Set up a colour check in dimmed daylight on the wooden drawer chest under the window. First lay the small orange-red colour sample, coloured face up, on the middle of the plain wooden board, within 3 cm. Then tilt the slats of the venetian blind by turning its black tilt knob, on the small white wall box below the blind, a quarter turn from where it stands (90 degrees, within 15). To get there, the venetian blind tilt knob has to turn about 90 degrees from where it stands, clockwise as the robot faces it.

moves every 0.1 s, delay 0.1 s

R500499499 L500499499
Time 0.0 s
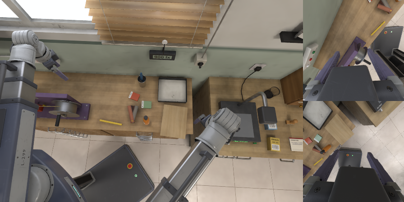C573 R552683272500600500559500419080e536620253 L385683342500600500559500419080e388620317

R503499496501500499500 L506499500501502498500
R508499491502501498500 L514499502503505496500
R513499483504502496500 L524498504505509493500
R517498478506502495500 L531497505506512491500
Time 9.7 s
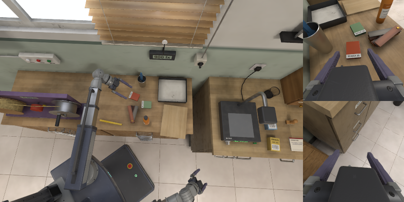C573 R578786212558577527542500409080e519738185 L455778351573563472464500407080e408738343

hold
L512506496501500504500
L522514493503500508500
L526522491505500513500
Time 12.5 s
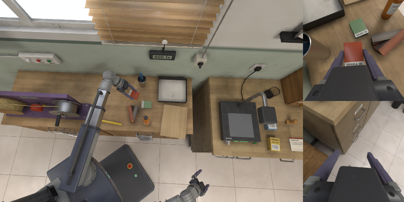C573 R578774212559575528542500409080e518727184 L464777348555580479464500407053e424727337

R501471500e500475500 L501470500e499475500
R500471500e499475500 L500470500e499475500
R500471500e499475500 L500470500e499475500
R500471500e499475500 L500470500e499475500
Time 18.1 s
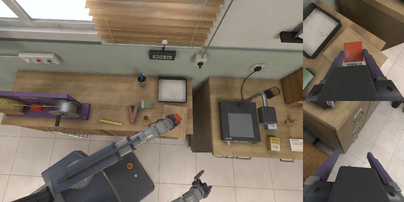C573 R578768212557578527542500409080e520719185 L537771302544583535562500422053e487719268

R500528500e500525500 L500528500e500525500
R500527500e500525500 L500527500e500525500
R500527500e500525500 L500528500e501525500
R499525500e499525500 L499526500e500525499
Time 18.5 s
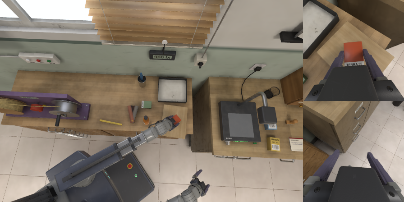C573 R578778212557578527542500409080e520729185 L537781302544582535562500421053e487729268

R500521500e497524499 L499521500e497524497
R500513500e497516499 L499513500e497516498
hold
L500499500
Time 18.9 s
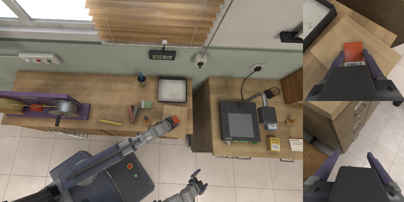C573 R578784212558577527542500409080e519736185 L536787302546581536562500421053e486736268

hold
hold
hold
L500499500500500500527
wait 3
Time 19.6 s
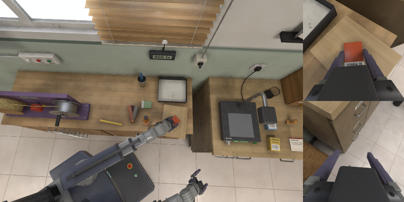C573 R578784212558577527542500409080e519736185 L536787302546581536562500421056e486736268

hold
hold
hold
hold
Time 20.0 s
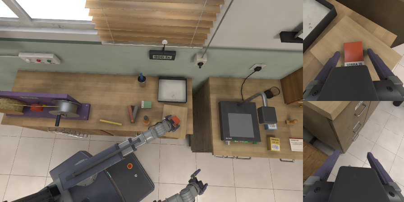C573 R578784212558577527542500409080e519736185 L536787302546581536562500421080e486736268

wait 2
L501493502503499496500
L502485505507498492500
L504477511512497489500
L507472518514495488500
L512471527515491490500
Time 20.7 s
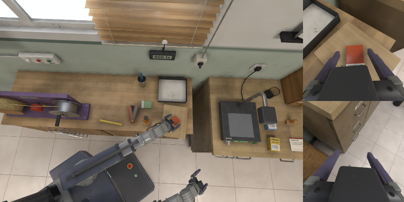C573 R578784212558577527542500409080e519736185 L538781305552572546564502423080e483736265

L516472536515487492500
L520475543514484495500
L521477545513483497500
L521477545513482497500
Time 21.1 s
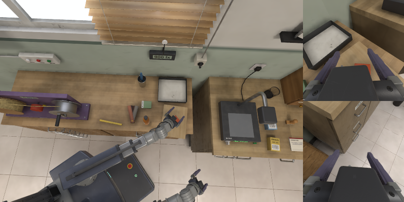C573 R578784212558577527542500409080e519736185 L544771319549557567577508437080e493736267

L520475544513482497500
L519474541513483496500
L519472538513483495500
L519470535514484494500
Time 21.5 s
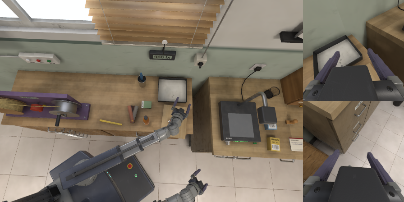C573 R578784212558577527542500409080e519736185 L552763336533542584590514458080e511736273

L518468532514484493500
L518466529515485493500
L518464525515486492500
L519463522516488491500
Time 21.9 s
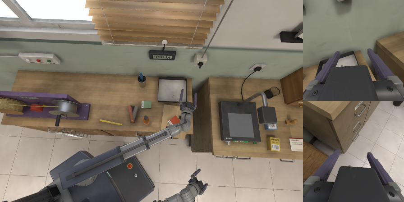C573 R578784212558577527542500409080e519736185 L559751348517523596597511480080e528736278

L518464518515489491500
L516469514513491492500
L512476509510494494500
L506485505506497496500
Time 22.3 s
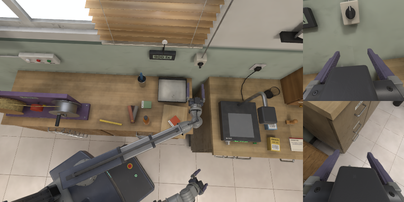C573 R578784212558577527542500409080e519736185 L566739355505504600600502495080e541736283

L501492501
L499497500501500500500
hold
hold
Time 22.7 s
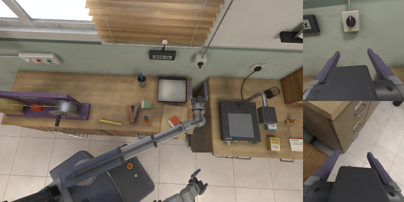C573 R578784212558577527542500409080e519736185 L567736355503500600600500497080e542736283

R499497500 L500497500
R499491500e499492500 L500491500e500492500
R499482500e499484500 L500482500e500484500
R500473500e499478499 L499474500e500478500
R500468500e497475499 L499468500e500475500
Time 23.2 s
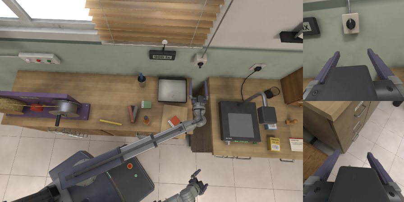C573 R578780212558577527542500409080e519731185 L567732355503500600600500497080e542731283

R500467500e496475498 L499467500e500475500
R499469500e498475499 L500469500e500475500
R499470500e499475500 L500471500e500475500
R500474500e501475501 L500475500e500475500
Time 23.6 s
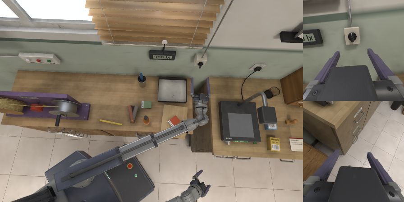C573 R578769212559575528542500409080e518720184 L567721355503498600600500497080e542720283

R500481500e503479502 L499482500e500479500
R500490500
hold
hold
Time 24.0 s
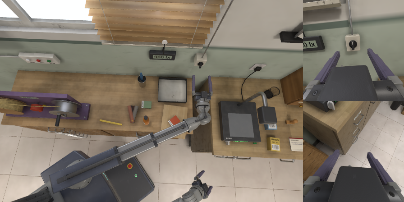C573 R578763212558577527542500409080e519715185 L567715355503500600600500497080e542715283

hold
hold
L499499514500500500460
L499499528500501500460
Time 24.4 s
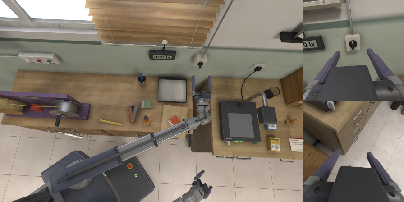C573 R578763212558577527542500409080e519715185 L567715357503500600600500497080e542715284

L499499538500501500460
L499499538
L500498529
L499498519500500500460
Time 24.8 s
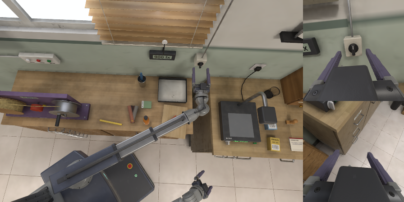C573 R578763212558577527542500409080e519715185 L567715371504500600600500496061e542715296

L500499508500500500465
hold
hold
L499499500500500500466
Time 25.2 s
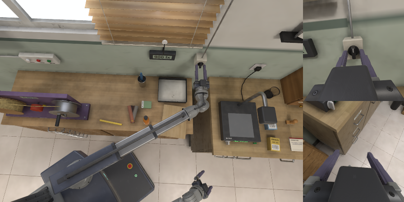C573 R578763212558577527542500409080e519715185 L567715373504500600600500496026e543715298

hold
hold
hold
hold
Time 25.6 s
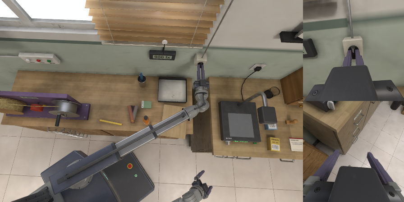C573 R578763212558577527542500409080e519715185 L567715373504500600600500496010e542715298

hold
L499498499501500509500
L499498499501500518500
L499498499501500529500
L499498499502500537500
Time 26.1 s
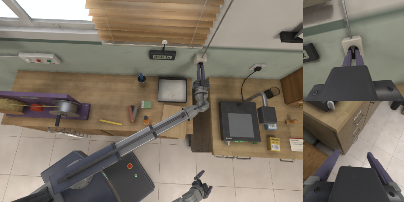C573 R578763212558577527542500409080e519715185 L567715373504500600598521496010e542715298

L499498499502500545500
L499499500502500550500
L500499500502500553500
L500499499502500553500
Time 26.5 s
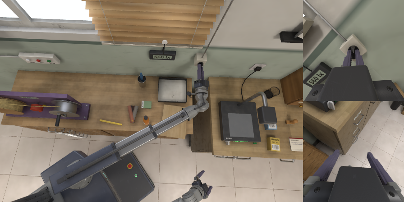C573 R578763212558577527542500409080e519715185 L567715373504500600566575497010e542715298

L500499499502500549500
L500499499502500544500
L500500499502500536500
L500500499501500527500
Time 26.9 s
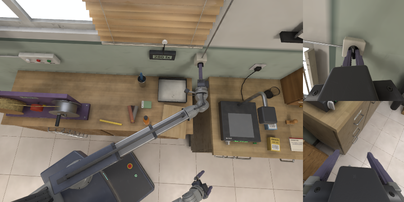C573 R578763212558577527542500409080e519715185 L567715373504500600514599500010e542715298

L501500499501500516500
hold
L501500499500500502500
hold
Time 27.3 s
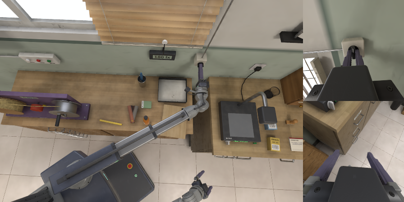C573 R578763212558577527542500409080e519715185 L567715373504500600499600500010e542715299

hold
hold
L500500501
hold
hold
hold
L501500500500500500514
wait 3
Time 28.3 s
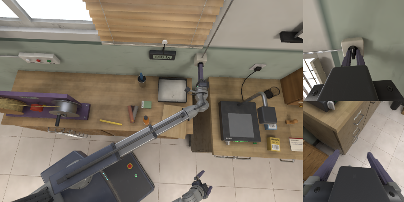C573 R578764212558577527542500409080e519715185 L567716373504500600499600500022e542715298

L499498500
L499498500
L499499497500500500540
L499499489500500499540
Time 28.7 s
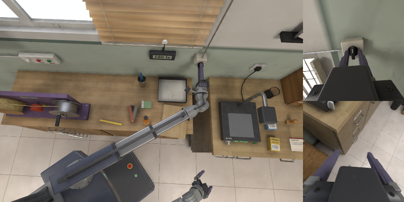C573 R578763212558577527542500409080e519715185 L567715373504500600499600500033e542715298

L499499477500500499540
L498499464500500500538
L498499457
L498499459500500500500
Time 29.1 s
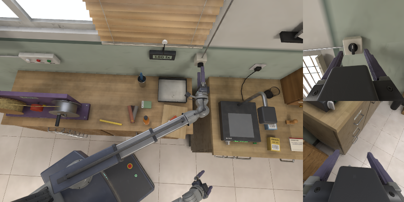C573 R578763212558577527542500409080e519715185 L567715361504500600499600500069e541715288

L498499469
L499499484
hold
hold
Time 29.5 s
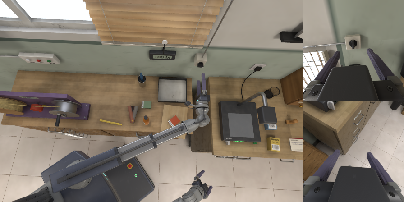C573 R578763212558577527542500409080e519715185 L566715353504500600499600500080e540715280

hold
L499499500
hold
hold
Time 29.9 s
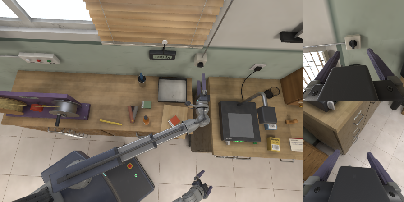C573 R578763212558577527542500409080e519715185 L566715353504500600499600500080e540715280

hold
hold
hold
hold
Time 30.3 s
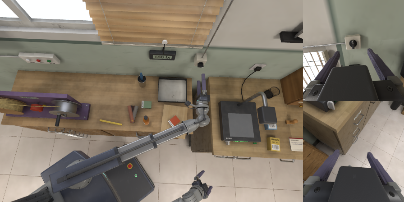C573 R578763212558577527542500409080e519715185 L566715353504500600499600500080e540715280

done
